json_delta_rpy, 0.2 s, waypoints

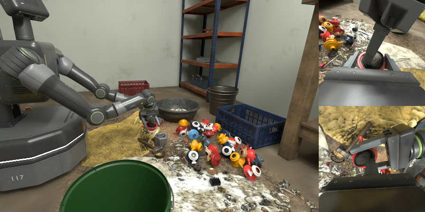R 659 -23 181, 23 37 -90, 16 89 42, 0. L 651 -41 161, 8 -91 -41, -99 -11 5, 76. Camera 399 -1022 625, 28 91 -31, 96 -29 1

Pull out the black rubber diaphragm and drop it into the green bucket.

{"right": {"position": {"x": 1.1, "y": 1.4, "z": 1.2}, "rotation": {"roll": -1.6, "pitch": 0.4, "yaw": 0.0}}, "left": {"position": {"x": -0.1, "y": -0.3, "z": 0.0}, "grip": 0.60}}
